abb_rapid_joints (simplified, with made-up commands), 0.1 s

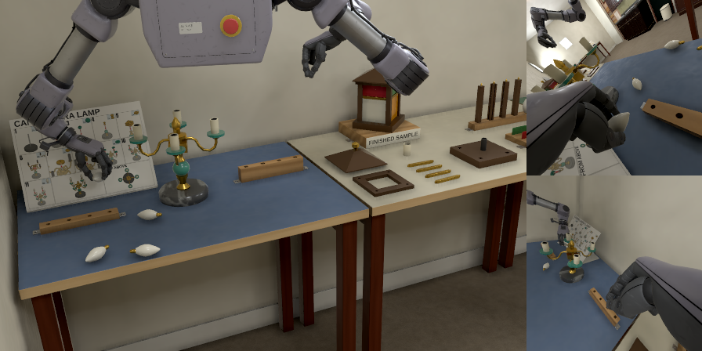R joints 4 47 129 83 -83 -6, 395 -256 376, -21 25 -94, 66 75 5, 0, tips 15 41 124, 21 52 125, 5 49 125, -12 41 60, -27 39 55. L joints -4 41 80 87 -89 -110, 309 417 108, 4 -16 -99, 13 98 -15, 25, tips 15 -26 124, 22 -67 125, 5 -67 126, -12 -42 56, -28 -40 51. Torso joints 710. Base. Camera -1417 -124 831, 92 1 -40, -1 -100 -5
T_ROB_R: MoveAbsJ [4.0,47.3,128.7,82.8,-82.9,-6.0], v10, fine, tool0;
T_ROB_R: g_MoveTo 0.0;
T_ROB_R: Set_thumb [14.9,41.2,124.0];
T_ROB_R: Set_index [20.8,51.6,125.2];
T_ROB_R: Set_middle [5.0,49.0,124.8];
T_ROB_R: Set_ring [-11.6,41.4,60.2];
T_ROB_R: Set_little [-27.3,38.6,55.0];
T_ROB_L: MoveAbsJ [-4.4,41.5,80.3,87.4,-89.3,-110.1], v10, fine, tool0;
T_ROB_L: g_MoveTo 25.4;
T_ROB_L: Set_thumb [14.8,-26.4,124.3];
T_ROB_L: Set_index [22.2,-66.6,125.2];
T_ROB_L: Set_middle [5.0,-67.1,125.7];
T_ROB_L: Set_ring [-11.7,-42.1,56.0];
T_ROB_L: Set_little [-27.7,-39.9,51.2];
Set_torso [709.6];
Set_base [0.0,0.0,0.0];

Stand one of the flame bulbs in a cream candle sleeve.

T_ROB_R: Set_thumb [15.8,45.1,122.9];
T_ROB_R: Set_index [20.8,49.3,124.5];
T_ROB_R: Set_middle [5.0,48.7,123.9];
T_ROB_R: Set_ring [-11.5,41.4,60.3];
T_ROB_R: Set_little [-27.3,38.6,55.1];
T_ROB_L: MoveAbsJ [-2.0,42.3,81.4,90.6,-94.2,-97.9], v200, fine, tool0;
T_ROB_L: g_MoveTo 10.7;
T_ROB_L: Set_thumb [16.8,-48.3,117.4];
T_ROB_L: Set_index [21.3,-56.5,122.4];
T_ROB_L: Set_middle [5.0,-54.5,121.2];
T_ROB_L: Set_ring [-11.6,-42.1,55.9];
T_ROB_L: Set_little [-27.4,-39.6,51.6];
Set_base [0.0,-0.1,0.0];
